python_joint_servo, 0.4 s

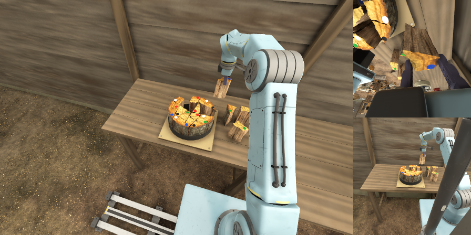R joints -12 46 4 65 -35 87 -85, 670 133 247, -3 -13 -99, 98 -21 0, 47. Torso joints 532. Base. Camera 12 205 733, 59 17 -79, 27 -96 0
arm.servo_j([-0.214, 0.806, 0.073, 1.131, -0.617, 1.515, -1.476])
arm.gripper.move(0.047)
torso.move(0.532)
base.move(0.000, 0.000, 0.000)

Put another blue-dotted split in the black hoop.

arm.servo_j([-0.331, 0.703, -0.050, 1.297, -0.457, 1.504, -0.784])
arm.gripper.move(0.037)
